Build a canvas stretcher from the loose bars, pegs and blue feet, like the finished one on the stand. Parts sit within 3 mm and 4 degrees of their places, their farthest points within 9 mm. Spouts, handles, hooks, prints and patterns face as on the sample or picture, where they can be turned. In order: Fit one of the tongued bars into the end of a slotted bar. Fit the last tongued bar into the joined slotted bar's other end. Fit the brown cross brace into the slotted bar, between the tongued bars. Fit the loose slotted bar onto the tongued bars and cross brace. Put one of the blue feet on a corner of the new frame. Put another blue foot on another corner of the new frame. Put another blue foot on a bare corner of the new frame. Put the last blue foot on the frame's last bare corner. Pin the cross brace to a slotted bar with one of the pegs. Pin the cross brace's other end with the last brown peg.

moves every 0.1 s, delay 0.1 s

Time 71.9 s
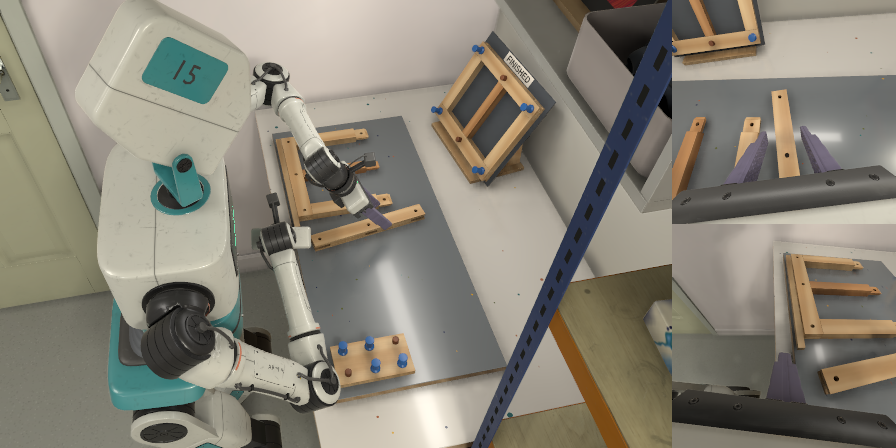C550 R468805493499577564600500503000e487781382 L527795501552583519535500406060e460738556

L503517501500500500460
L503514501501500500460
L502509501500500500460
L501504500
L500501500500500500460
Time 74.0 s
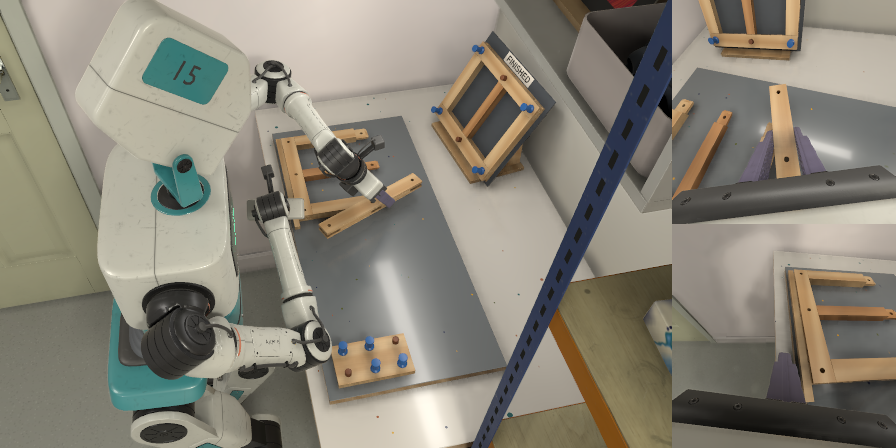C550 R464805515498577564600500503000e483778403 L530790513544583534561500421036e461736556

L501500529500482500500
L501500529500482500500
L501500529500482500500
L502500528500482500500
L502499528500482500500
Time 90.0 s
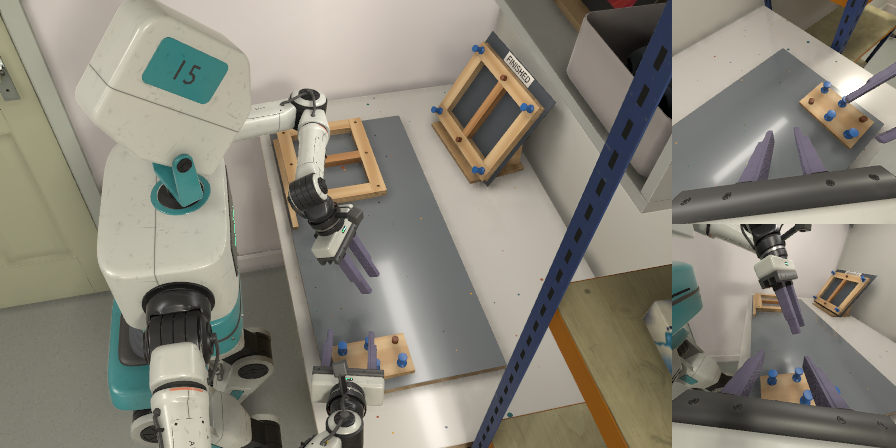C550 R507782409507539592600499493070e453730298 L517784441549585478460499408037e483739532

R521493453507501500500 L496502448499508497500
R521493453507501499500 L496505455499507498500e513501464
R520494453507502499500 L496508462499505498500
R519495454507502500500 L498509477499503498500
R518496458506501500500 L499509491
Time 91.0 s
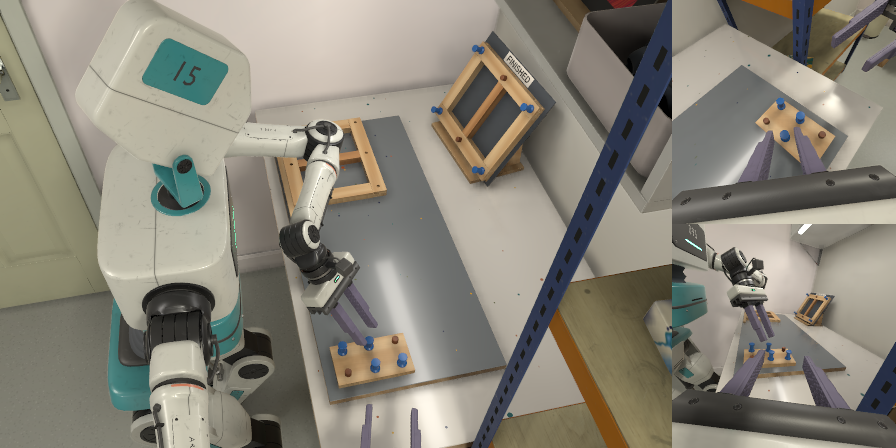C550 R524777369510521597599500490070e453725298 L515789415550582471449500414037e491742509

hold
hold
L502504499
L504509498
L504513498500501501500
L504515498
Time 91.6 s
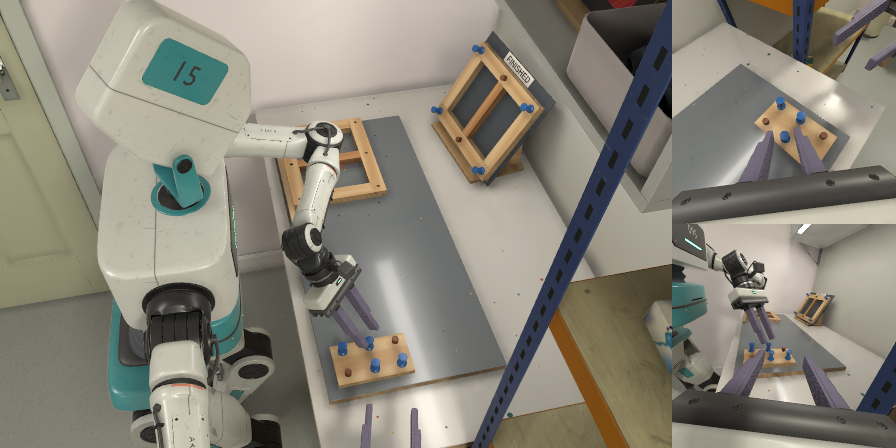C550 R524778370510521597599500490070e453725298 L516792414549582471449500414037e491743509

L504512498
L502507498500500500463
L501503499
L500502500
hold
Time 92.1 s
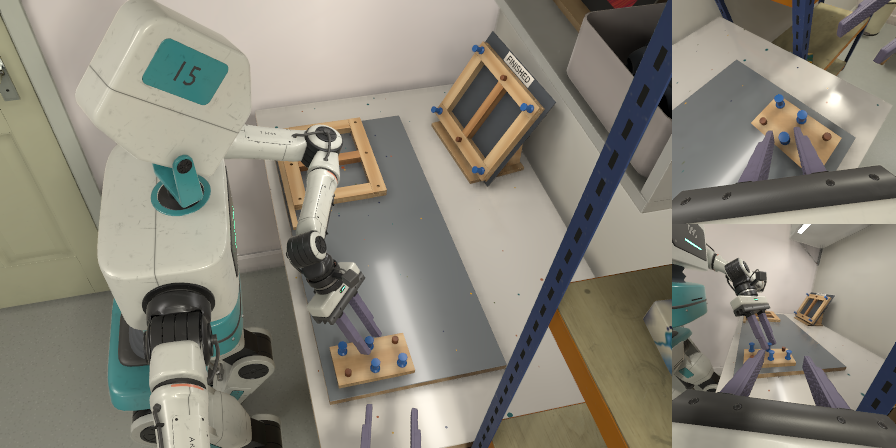C550 R524778370510521597599500490070e453725298 L517796414549582471449500414037e490746508

L500501501
hold
hold
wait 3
L500495500
L500488500
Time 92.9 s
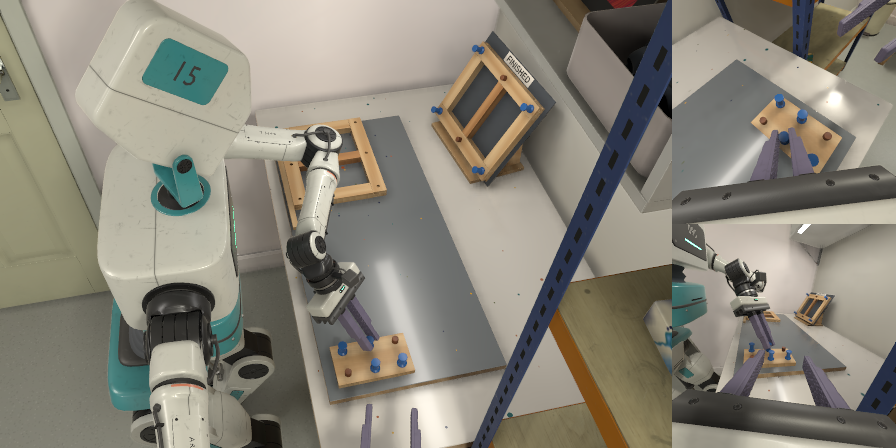C550 R524778370510521597599500490070e453725298 L517797414549582470449500414018e490746509

L500477502500499500500
L500470507500497500500
L500472522500495500500
L499479537500494500500
L499487547500494500500
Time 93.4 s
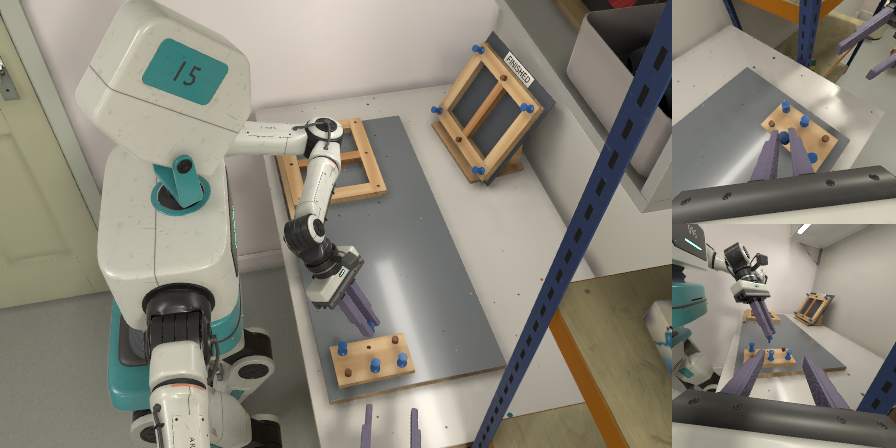C550 R524778369510521597599500490070e453725298 L517786416550582472451500413018e491740511

L499495552500493500500
L499499555500492500500e478496547
L498500556500492500500
L498501556500493501500
L498501556501493501500
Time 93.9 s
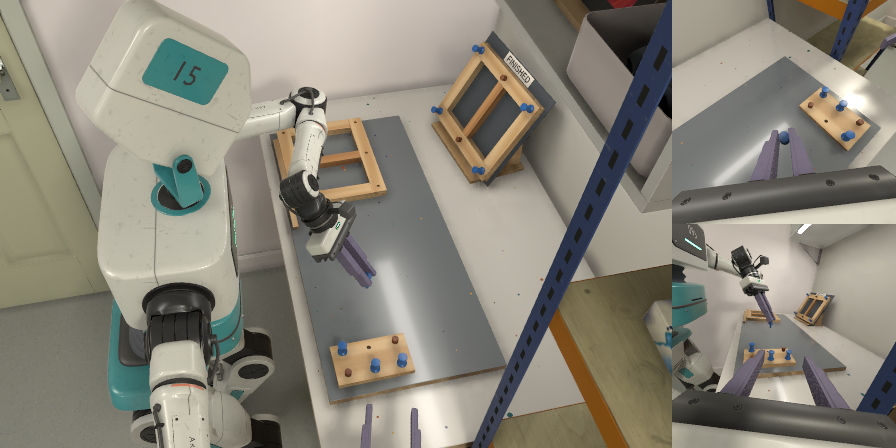C550 R524778370510521597599500490070e453725298 L517781447554582479465499407018e481738536

L499500556501492500500
L498501556500492500500
L498501555500492501500e451490538
L499500556500493501500e448487532
L499499556500493500500e445488527
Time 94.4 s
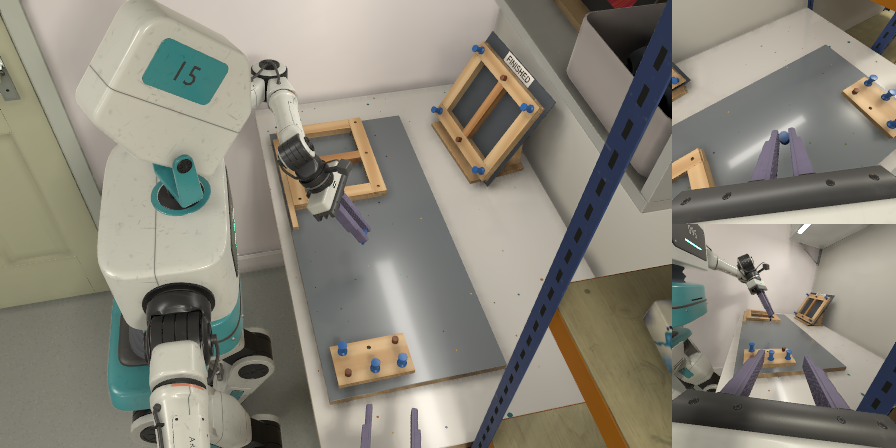C550 R524778370510521597599500490070e453725298 L516782478555582486478498402018e457735559

L498500556500492500500e446488521
L498501556500492500500
L499500556500492500500
L499499556500492500500
L498500556500492500500
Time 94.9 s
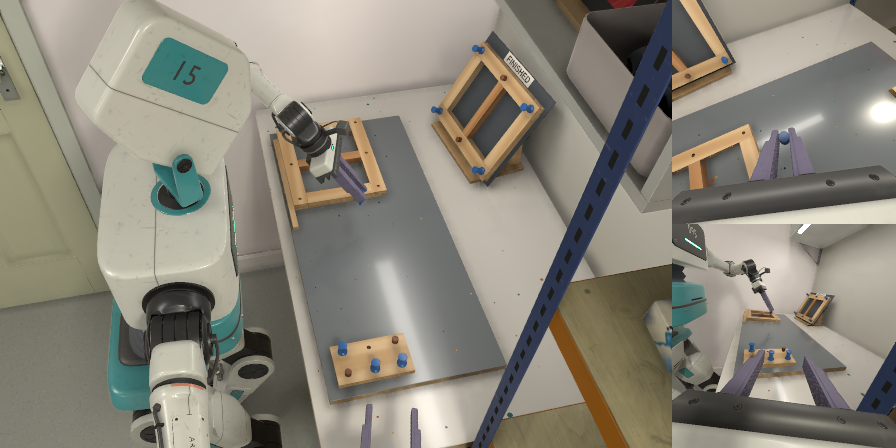C550 R524778370510521597599500490070e453725298 L515782509557582494492498400018e427729569

L499500556500492500500
L499500556501492500500
L498500556501493500500
L498500556500493500500
L499500556500492500500
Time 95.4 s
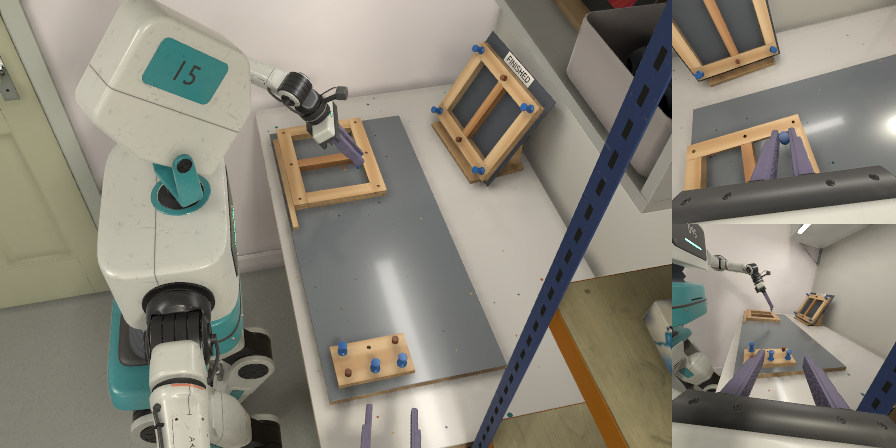C550 R524778370510521597599500490070e453725298 L514782540557582502506498400018e408722570

L499501556500492500500
L498502555500493500500
L498503552500493500500
L498508544500493500500
L499514534501494500500
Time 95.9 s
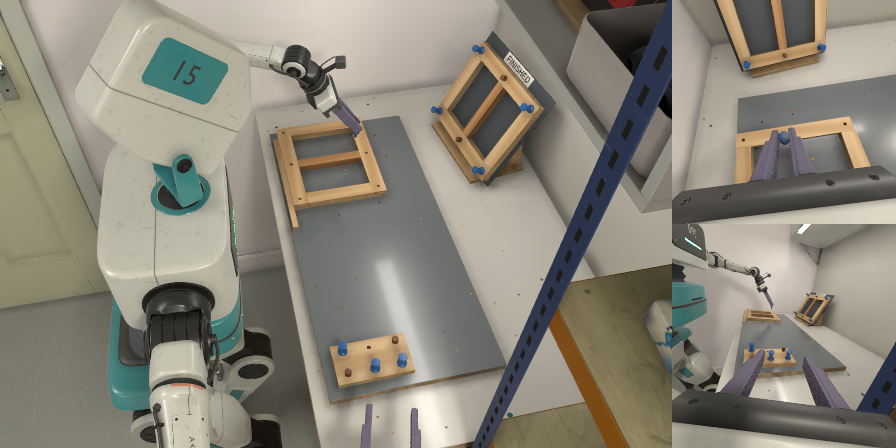C550 R524778370510521597599500490070e453725298 L514782570556583509520497402018e401720568

L500514519501497500500
L500511506
L499506501
L500502500
hold
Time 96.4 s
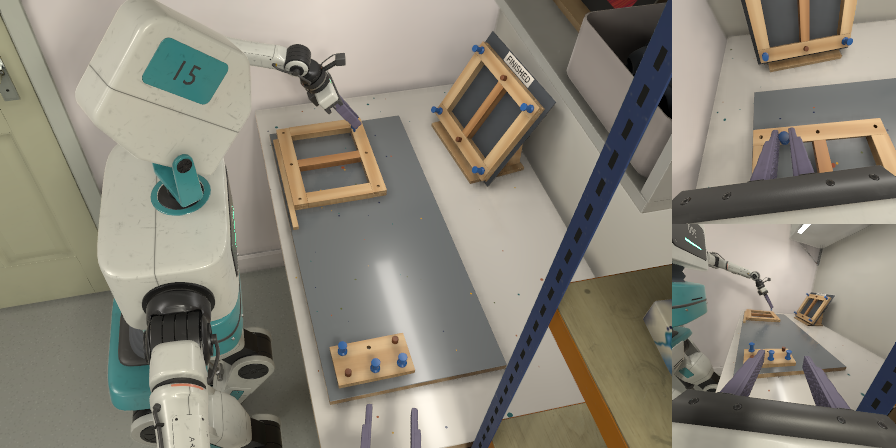C550 R524778370510521597599500490070e453725298 L514788579555583512525497403018e402720569

hold
hold
L500500506
L501500513499500500500
L502501521
L502502526
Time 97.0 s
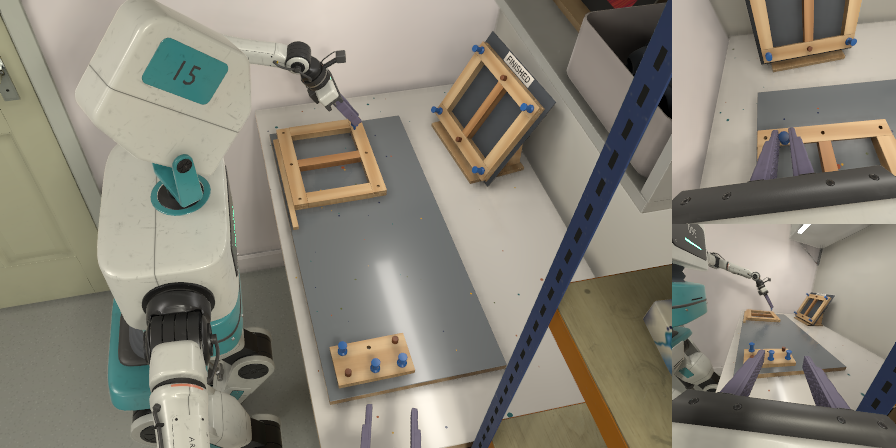C550 R524778370510521597599500490070e453725298 L514789583555583511525496403018e403720569

L502503525
L502504520
L501506512
L499508504
L499510500
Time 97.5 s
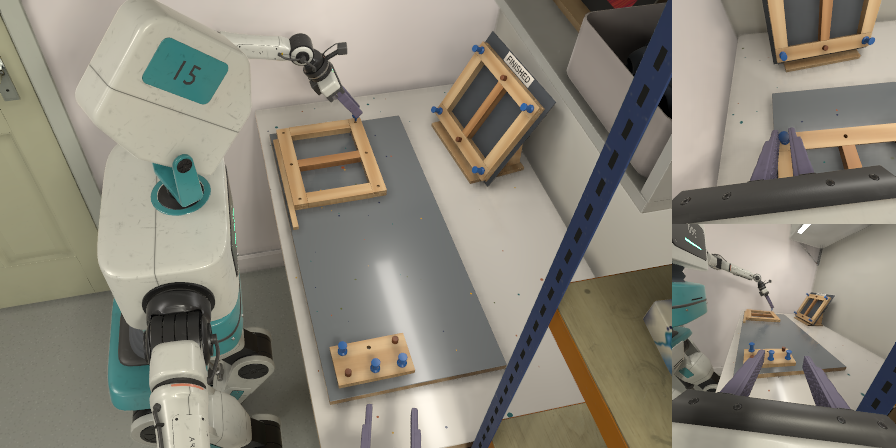C550 R524778370510521597599500490070e453725298 L515791593555583511525496403018e405722569

L498510500
L498509500
L497511500
hold
hold
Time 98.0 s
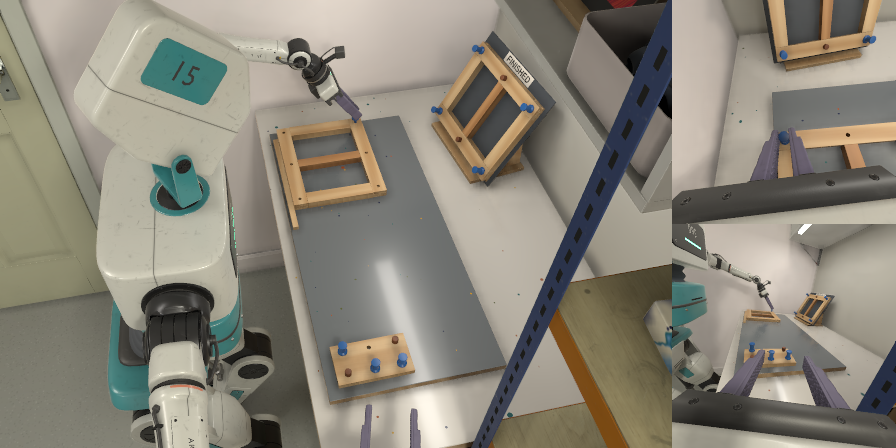C550 R524778369510521597599500490070e453725298 L515793593557581512525496403018e405721569

L497512500
L497513500
hold
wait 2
L497516500499500504500
L498520500499500505500
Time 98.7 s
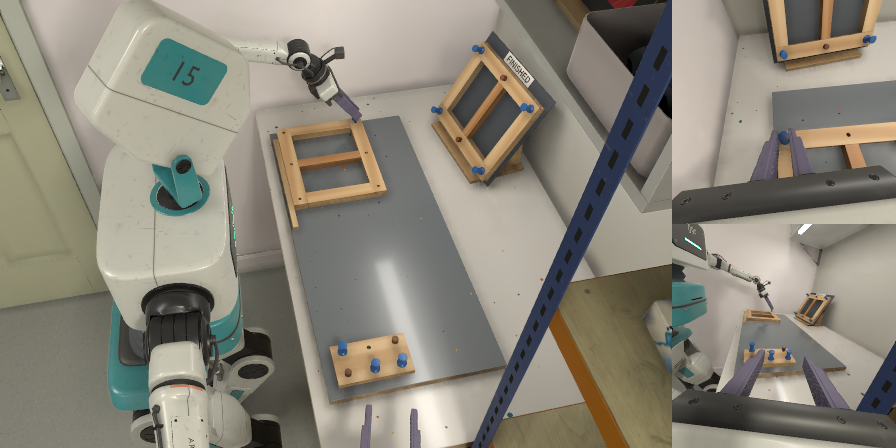C550 R524778369510521597599500490070e453725298 L515793593557581512525496403018e405721569

L497521499
L497519499
L497516500
hold
hold
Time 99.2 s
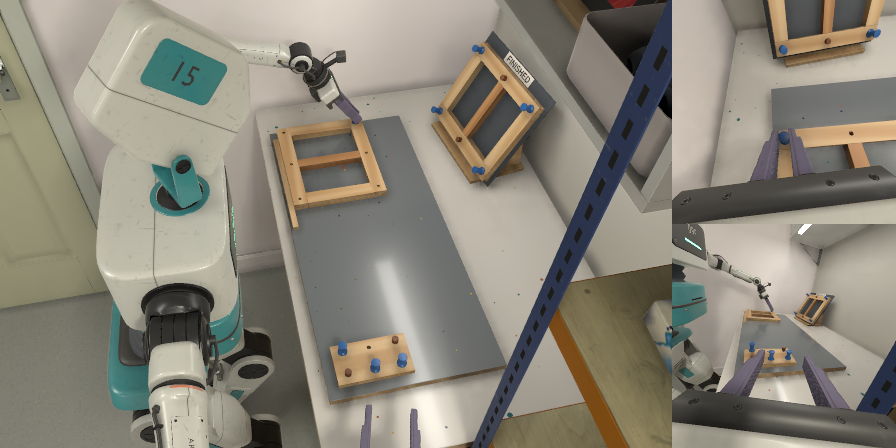C550 R524778369510521597599500490070e453725298 L515796593556582511525497403018e406722569

L498508500
L499503500499500504517
L500502500
hold
L500500500
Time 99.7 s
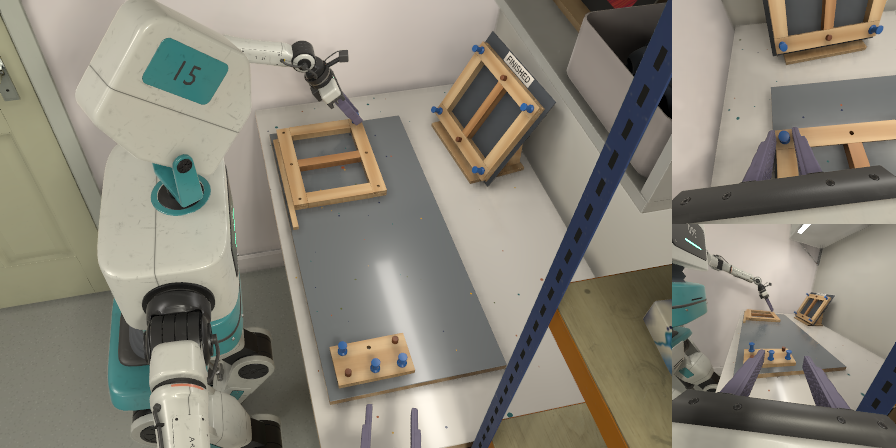C550 R524778370510521597599500490070e453725298 L515797593553584511525497403035e407723570

L500498499
L500494499
L500488499
L500480495500502500500
L501474488500504500503
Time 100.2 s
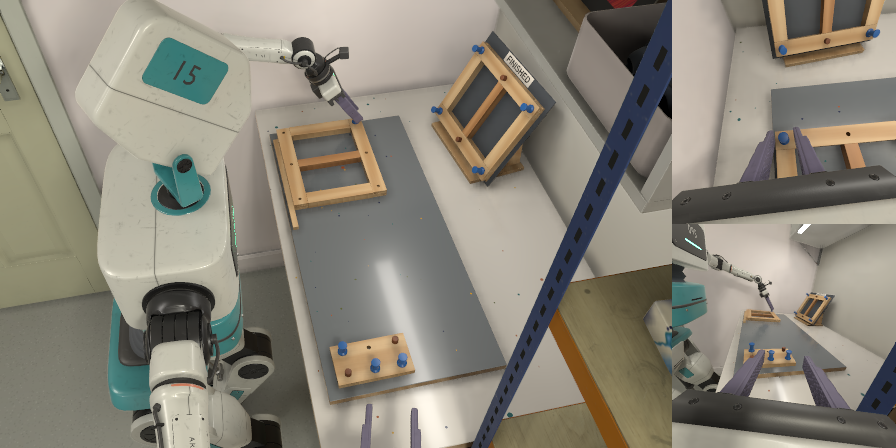C550 R524778370510521597599500490070e453725298 L515793593553584511525497403035e407722569

L502478472500506500500
L502487457500508500500e494499500
L501495449500509500500e495501500
L501499445500510500500e498501501
L501501443500510500500e501501500
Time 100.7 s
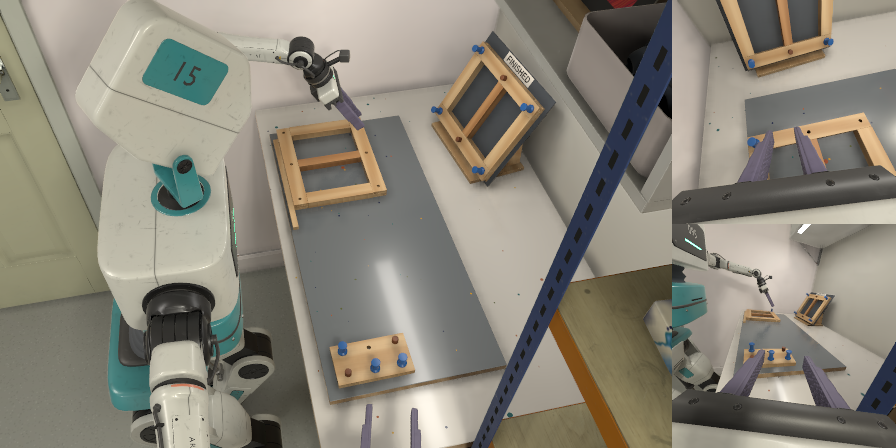C550 R524778370510521597599500490070e453725298 L515785576554584505513497401038e404721569

L501501443500510500500
L500501444500509500500
L500500444499509500500
L499500444499509500500
L499500444500509500500
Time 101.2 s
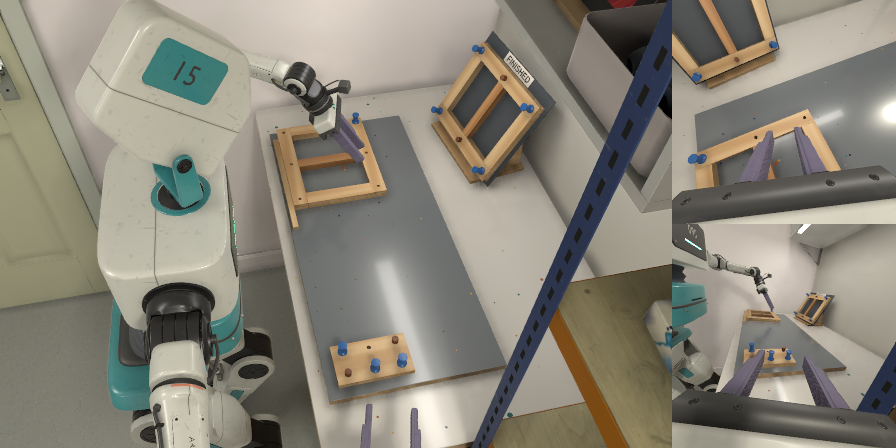C550 R524778370510521597599500490070e453725298 L515785542554584495493498400038e407722569

L499500444500509500500
L498501445500509500500
L498501445500509500500e531507501
L498500444500508500500e536508499
L498499444500508500500
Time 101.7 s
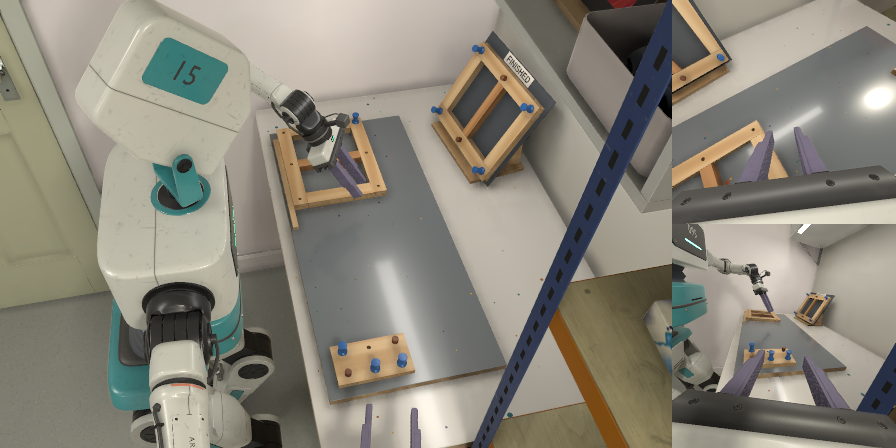C550 R524777370510521597599500490070e453725298 L514785511553584487477499403038e420727570

L497500445500509500500
L497500445500509500500
L496500444500508500500
L496500445500508500500
L495500445500508500500e550511475
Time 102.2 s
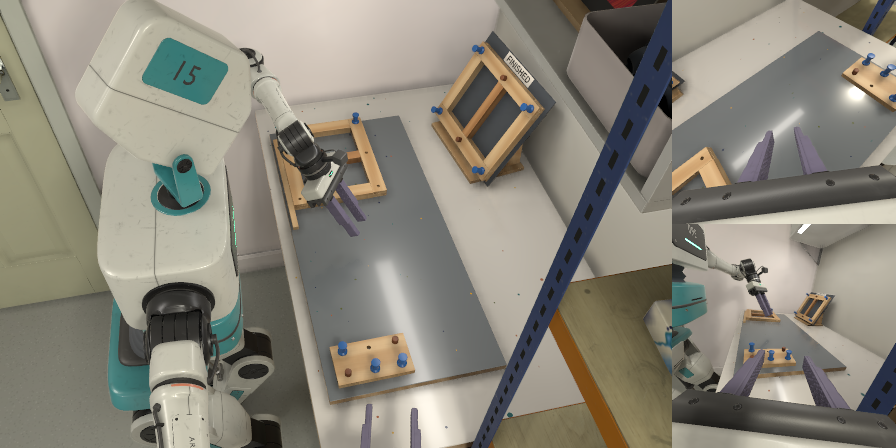C550 R524778370510521597599500490070e453725298 L512785483551584480464499407038e445734565

L494500445500508500500e550508469
L493500445500509500500e547507465
L492501445500509500500e544507460
L492500445500509500500e540507458
L491500445500509500500e536505455
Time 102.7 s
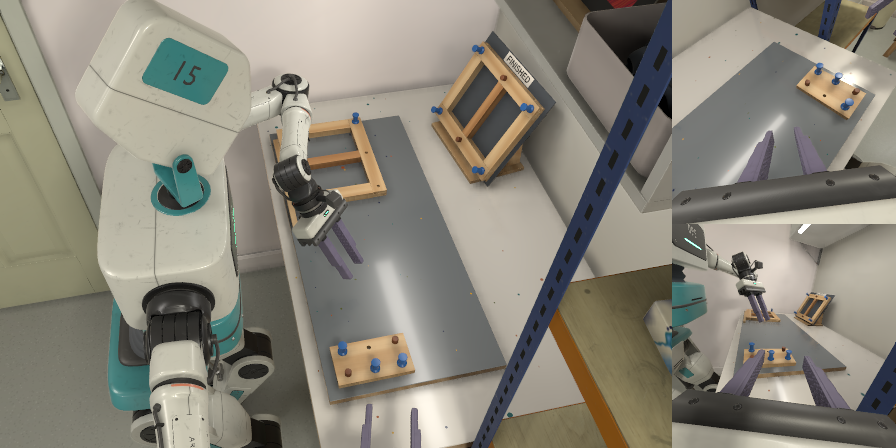C550 R524778370510521597599500490070e453725298 L508785450547584472448500414038e472739546

L491500445500509500500e532502453
L491500446499509500500
L490502449499509500500
L491505455500508500500
L492508463500507500500
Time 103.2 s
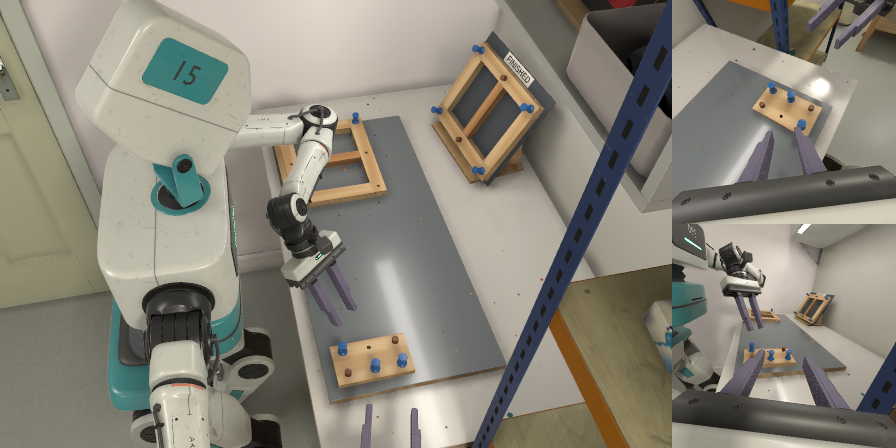C550 R524778370510521597599500490070e453725298 L503785421541584464435500424038e488741520

L495510477
L498509491
L500505498
hold
hold
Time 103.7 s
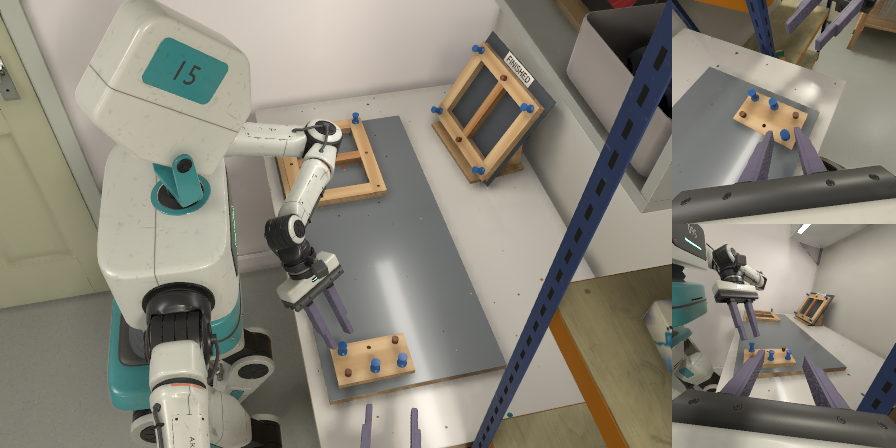C550 R524778370510521597599500490070e453725298 L501789412540584463431500427038e491743510

L500500501
hold
hold
hold
L501504498
L503509497
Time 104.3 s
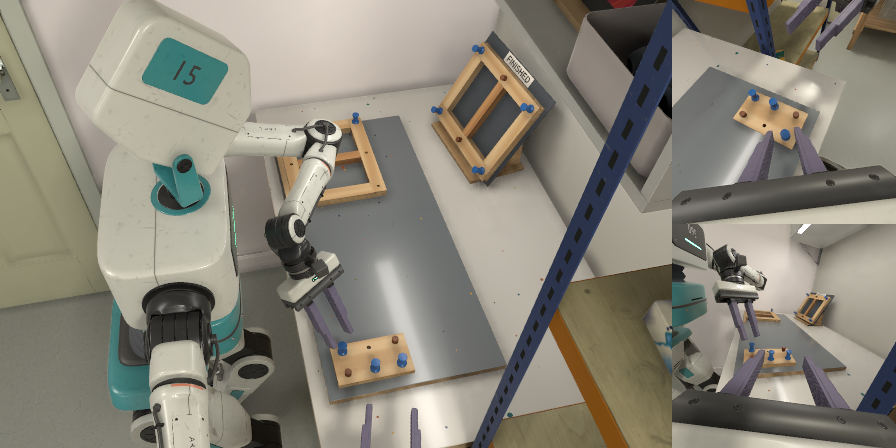C550 R524778370510521597599500490070e453725298 L501789413540584462431500427038e491743511

L504513496500501500500
L504515496
L503512497
L502506499500500500462
L500504500
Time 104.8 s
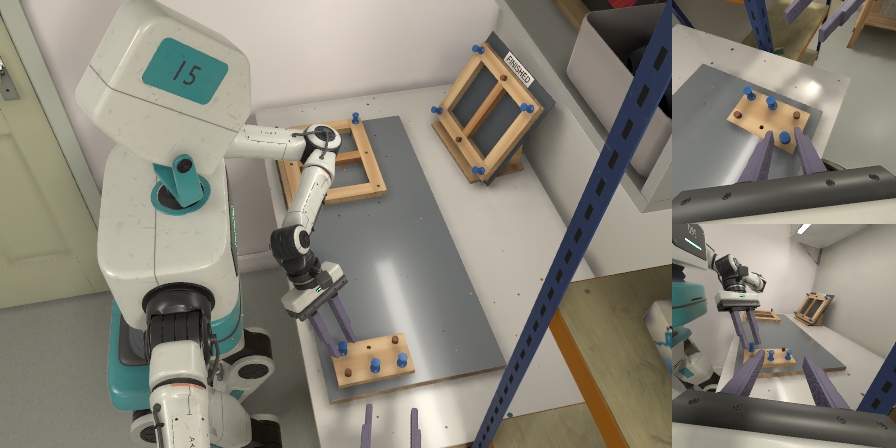C550 R524778370510521597599500490070e453725298 L503795411539584462431500428038e490747510

L500503500
hold
hold
hold
L500495500
L500488500
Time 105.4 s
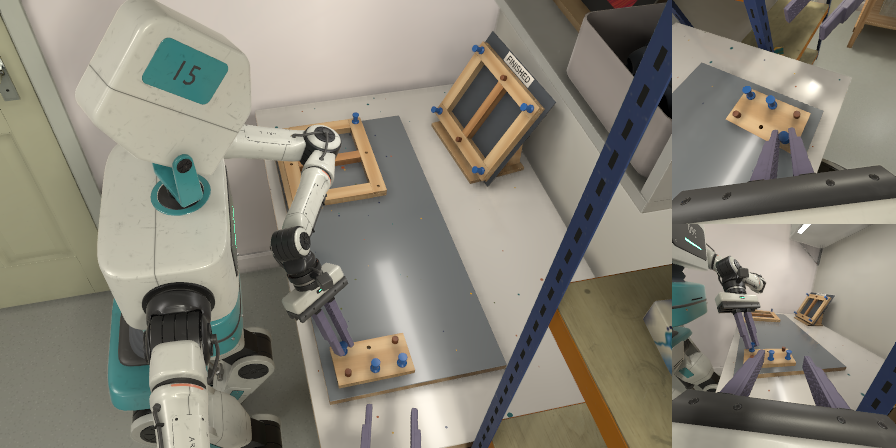C550 R524778370510521597599500490070e453725298 L503797411539584462431500428018e490747510

L500478501500498500500
L502470505500495500500
L507471518500491500500
L511477532500488500500
L513488545500486500500e493489531
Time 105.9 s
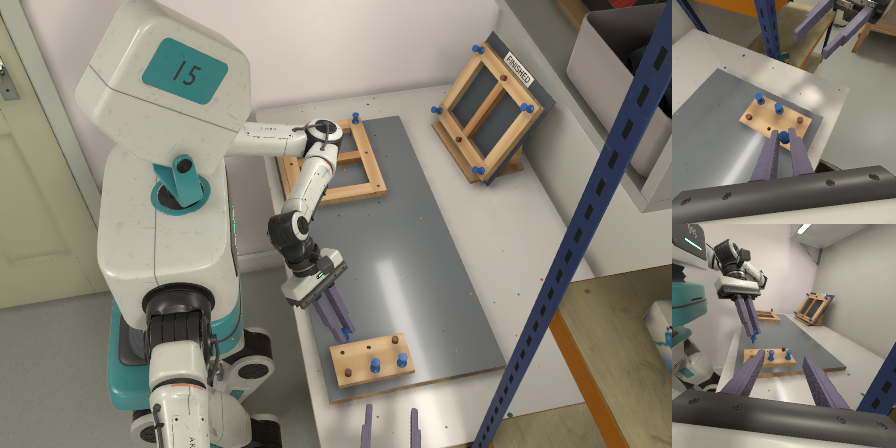C550 R524778369510521597599500490070e453725298 L504785414542584465436500423018e491741510

L512497553501486500500e487495538
L510500555501487500500e482499541
L508500555501487500500e479500542
L507501556501488500500e475497542
L506501556500489500500
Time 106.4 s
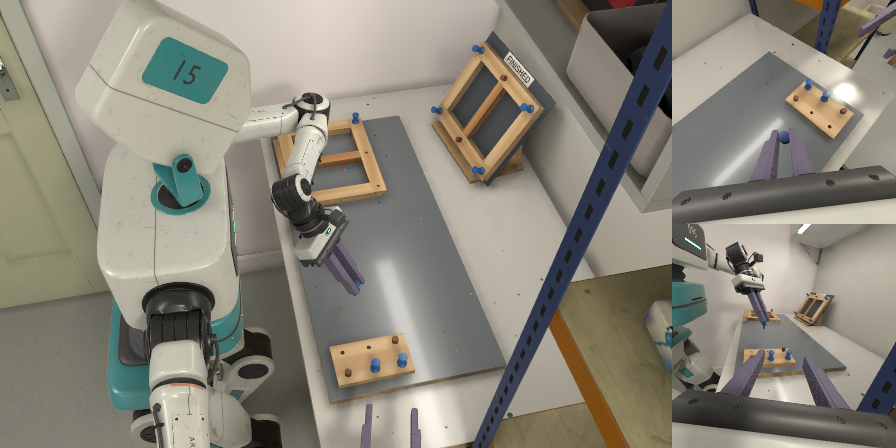C550 R524778370510521597599500490070e453725298 L511781442549584477458500409018e483739531

L506500555500490500500
L505500555501491500500
L504500555501492500500
L503500555500492500500
L502500555500493500500e449488531
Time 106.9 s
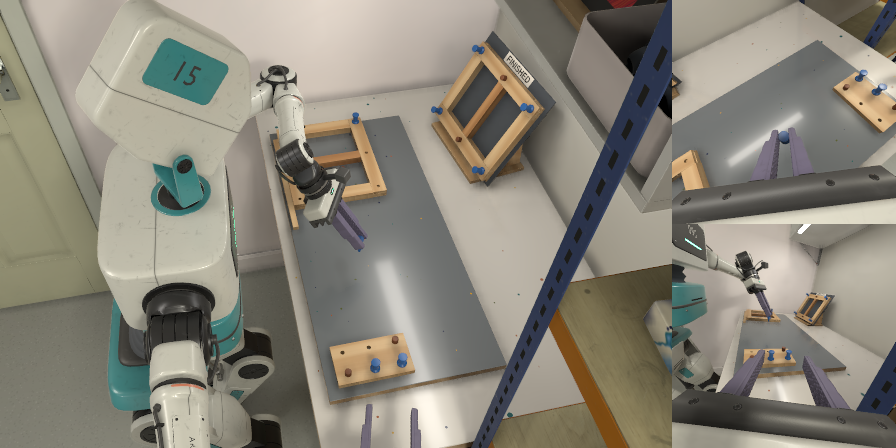C550 R524778369510521597599500490070e453725298 L514782473553584486475500403018e462737555

L500500555501493500500e447486528
L497500555501493500500
L493501555500493500500
L488500554500494500500
L484500553500494500500
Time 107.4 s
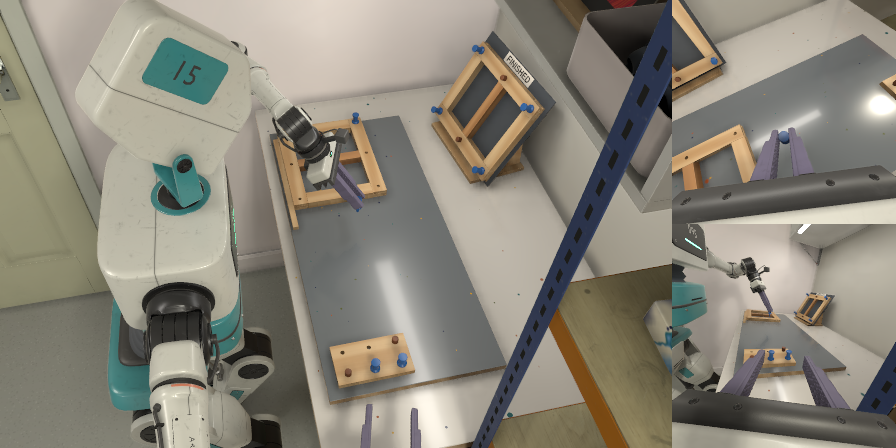C550 R524778370510521597599500490070e453725298 L513782503554584493488500401018e432730569

L480500551501493500500
L477500550501493500500
L472500547500493501500
L469500546500493501500e442480485
L466500544500492500500e443483479
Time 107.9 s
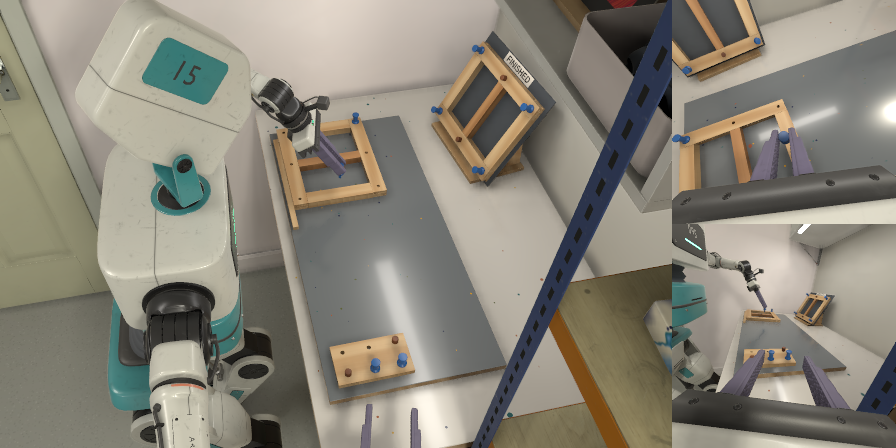C550 R524778370510521597599500490070e453725298 L501782531554584500500500400018e399719568

L463500541500491500500
L460500539500490501500
L459500537500488501500
L459501537501486500500
L460502536501485500500
